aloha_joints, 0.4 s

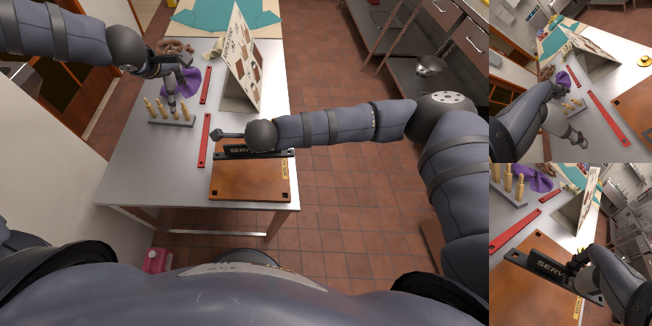R joints 79 18 -105 108 -144 80 -81, 486 14 140, 0 0 -100, 100 5 0, 2, tips 15 37 124, 23 54 126, 4 55 126, -10 43 56, -22 41 51. L joints -50 136 35 113 65 -41 80, 562 241 271, 0 0 -100, -100 -1 0, 96, tips 15 12 123, 21 -106 124, 4 -106 125, -13 -107 122, -28 -104 102. Torso joints 801. Base. Head 5 60. Camera 117 6 675, 50 4 -87, 9 -100 0
[-0.881, 2.377, 0.605, 1.965, 1.129, -0.721, 1.394, 1.00, 0.015, 0.012, 0.123, 0.021, -0.106, 0.124, 0.004, -0.106, 0.125, -0.013, -0.107, 0.122, -0.028, -0.104, 0.102, 1.371, 0.310, -1.825, 1.890, -2.515, 1.398, -1.417, 0.02, 0.015, 0.037, 0.124, 0.023, 0.054, 0.126, 0.004, 0.055, 0.126, -0.010, 0.043, 0.056, -0.022, 0.041, 0.051, 0.801, 0.000, 0.000, 0.000, 0.087, 1.047]

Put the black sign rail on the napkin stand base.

[-0.882, 2.378, 0.606, 1.965, 1.128, -0.721, 1.396, 1.00, 0.015, 0.012, 0.123, 0.021, -0.106, 0.124, 0.004, -0.106, 0.125, -0.013, -0.107, 0.122, -0.028, -0.104, 0.102, 1.303, 0.292, -1.877, 1.821, -2.596, 1.336, -1.397, 0.00, 0.017, 0.067, 0.109, 0.019, 0.034, 0.117, 0.005, 0.037, 0.116, -0.011, 0.042, 0.056, -0.022, 0.041, 0.051, 0.801, 0.000, 0.000, 0.000, 0.088, 1.047]
